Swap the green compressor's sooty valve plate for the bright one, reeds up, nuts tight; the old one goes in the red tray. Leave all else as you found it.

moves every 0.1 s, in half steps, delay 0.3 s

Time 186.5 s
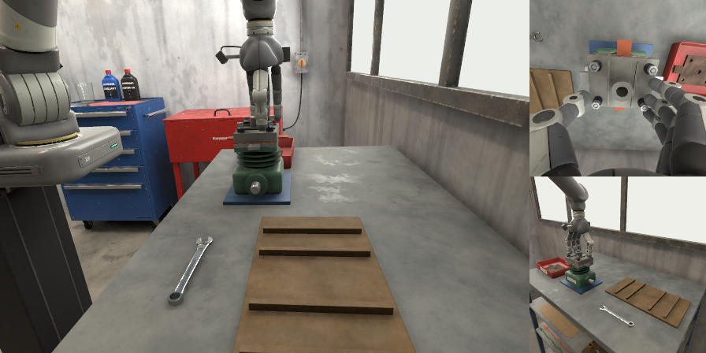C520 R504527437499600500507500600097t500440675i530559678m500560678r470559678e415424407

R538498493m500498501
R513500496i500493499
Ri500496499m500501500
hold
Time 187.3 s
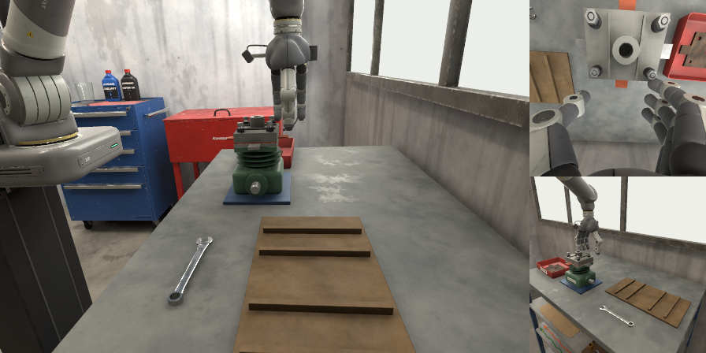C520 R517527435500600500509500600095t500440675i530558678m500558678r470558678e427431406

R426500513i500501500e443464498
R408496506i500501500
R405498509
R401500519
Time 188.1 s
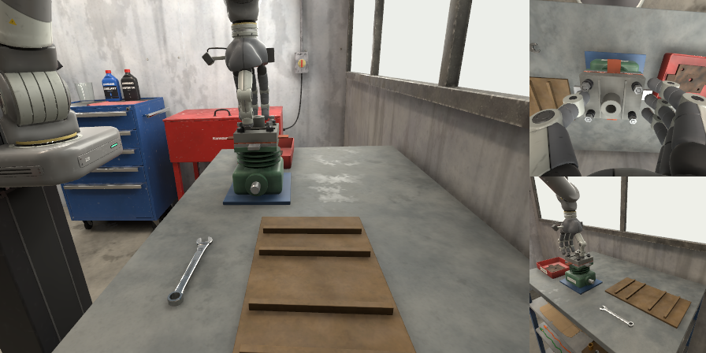C520 R493527441502600499507500600097t500438675i530558678m500558678r470558678e408420410

R485500473
R525502472
R549500487
R564498495r500499500
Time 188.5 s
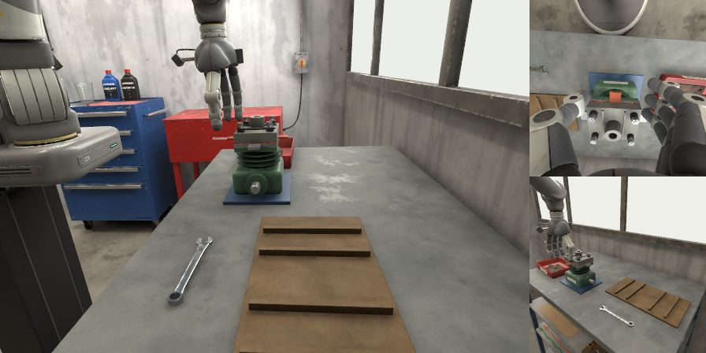C520 R476527441501600499508500600095t500440676i530558678m500558678r470558678e390413422

R569500490r500494501
R565500491r500495501
R565498491m500494500r500499500
R562500493m500493500
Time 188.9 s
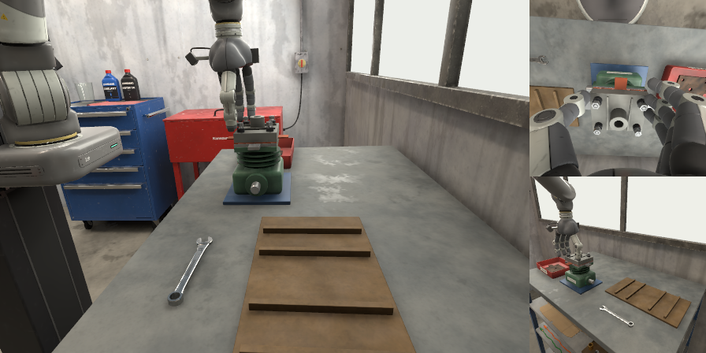C520 R487527438500600500508500600098t500440676i530558678m500561678r470560678e399416414

R565500491m500498501e553530477
R567500488i500494500m500500501
R563500491m500501500
R567498492i500499500m500494500
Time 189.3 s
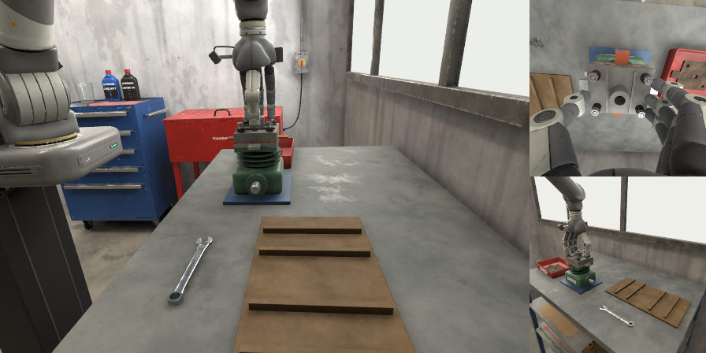C520 R500527437500600500507500600094t500440676i530561678m500558678r470563678e411422408

R560500497m500494500
R543500508m500498500
R516500523i500493501
R467498525i500498501
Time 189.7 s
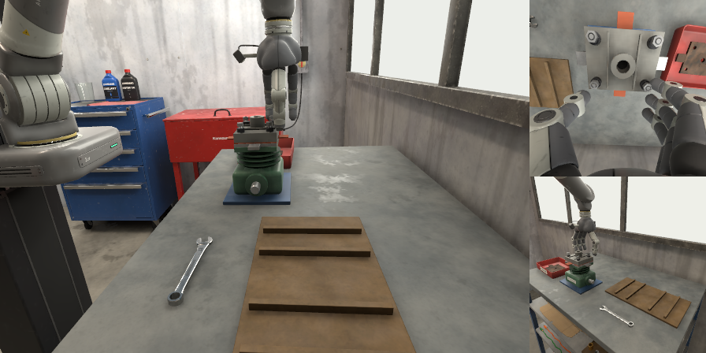C520 R514527436499600500508500600096t500440676i530564677m500559678r470559678e423429405

R424496515
R405496507
R405498509
R401500519e421458520
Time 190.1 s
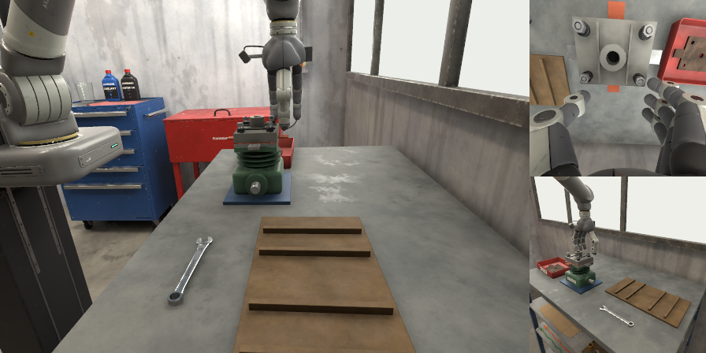C520 R513527440500600500508500600095t500440676i530558678m500558678r470558678e426430407

R406500512e420462528
R408500504e415464544
R400500513t500506500
R438496497
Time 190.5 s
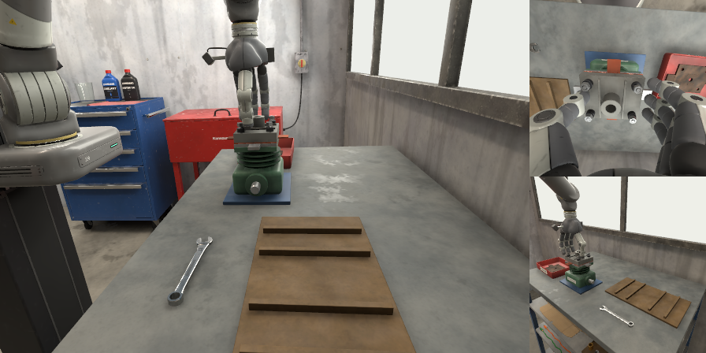C520 R493527442502600499507500600096t500438676i530558679m500558678r470558678e408420410

R485500473
R525502472
R549500487
R562498495
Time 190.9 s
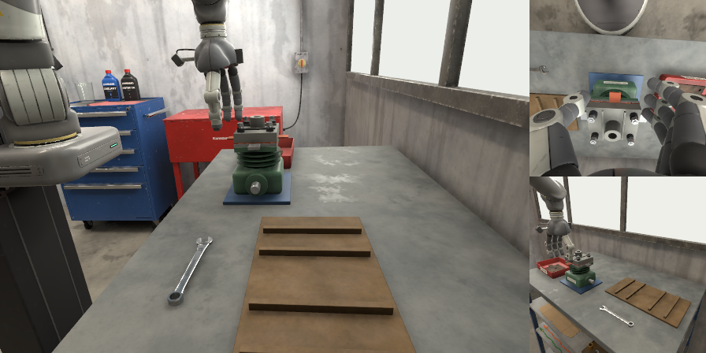C520 R476527441501600499508501600095t500440676i530558679m500558678r470558678e390413421

R569500492r500493501
R565502491
R565498491r500499500
R562500493m500493500
